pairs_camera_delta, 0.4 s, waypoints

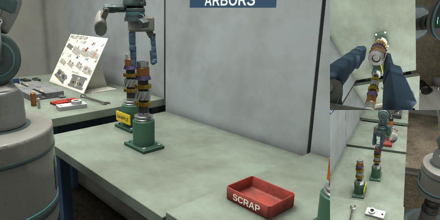R -95 -156 1272, 0 96 27, -99 5 -15, 47. Base. Camera 473, 0 -97 -26

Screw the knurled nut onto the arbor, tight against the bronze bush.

position x=+10 y=+3 z=-14 rotation rx=-0.2 ry=-47.6 rz=-13.0 | base forward=+0 left=+0 turn_left=+0.0
